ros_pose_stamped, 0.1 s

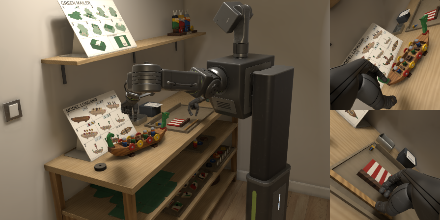R 570 -280 921, 0 0 -100, 97 26 0, 17, tips 13 25 105, 20 54 105, 5 54 105, -8 34 56, -18 33 50. L 399 331 1096, 0 0 -100, -96 26 0, 20, tips 13 -17 105, 13 -62 105, 5 -37 62, -8 -34 55, -18 -33 50. Base. Camera -720 1172 1574, 70 -65 -30, -69 -72 -4
right_pose: {position: {x: 0.5696, y: -0.2802, z: 0.9206}, orientation: {x: -0.609, y: -0.793, z: 0.001, w: 0.001}}
right_gripper: {position: 0.0168}
right_thumb: {thumb_x: 0.0129, thumb_y: 0.0247, thumb_z: 0.1048}
right_index: {index_x: 0.0200, index_y: 0.0540, index_z: 0.1052}
right_middle: {middle_x: 0.0052, middle_y: 0.0541, middle_z: 0.1052}
right_ring: {ring_x: -0.0083, ring_y: 0.0337, ring_z: 0.0556}
right_little: {little_x: -0.0183, little_y: 0.0328, little_z: 0.0504}
left_pose: {position: {x: 0.3986, y: 0.3310, z: 1.0961}, orientation: {x: 0.607, y: -0.795, z: 0.001, w: 0.000}}
left_gripper: {position: 0.0203}
left_thumb: {thumb_x: 0.0126, thumb_y: -0.0165, thumb_z: 0.1046}
left_index: {index_x: 0.0127, index_y: -0.0622, index_z: 0.1053}
left_middle: {middle_x: 0.0054, middle_y: -0.0366, middle_z: 0.0621}
left_ring: {ring_x: -0.0082, ring_y: -0.0337, ring_z: 0.0553}
left_little: {little_x: -0.0176, little_y: -0.0331, little_z: 0.0501}
base: {forward: 0.0000, left: 0.0000, turn_left: 0.000}

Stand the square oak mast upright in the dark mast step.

right_pose: {position: {x: 0.5704, y: -0.2810, z: 0.9199}, orientation: {x: -0.609, y: -0.793, z: 0.000, w: 0.002}}
right_gripper: {position: 0.0163}
right_thumb: {thumb_x: 0.0130, thumb_y: 0.0247, thumb_z: 0.1049}
right_index: {index_x: 0.0199, index_y: 0.0539, index_z: 0.1055}
right_middle: {middle_x: 0.0052, middle_y: 0.0537, middle_z: 0.1056}
right_little: {little_x: -0.0180, little_y: 0.0328, little_z: 0.0503}
left_pose: {position: {x: 0.3997, y: 0.3301, z: 1.0961}, orientation: {x: 0.607, y: -0.795, z: -0.001, w: 0.000}}
left_gripper: {position: 0.0202}
left_thumb: {thumb_x: 0.0127, thumb_y: -0.0165, thumb_z: 0.1046}
left_index: {index_x: 0.0127, index_y: -0.0619, index_z: 0.1053}
left_middle: {middle_x: 0.0054, middle_y: -0.0368, middle_z: 0.0615}
left_ring: {ring_x: -0.0082, ring_y: -0.0337, ring_z: 0.0552}
left_little: {little_x: -0.0182, little_y: -0.0332, little_z: 0.0495}
base: {forward: -0.0102, left: 0.0051, turn_left: 0.036}
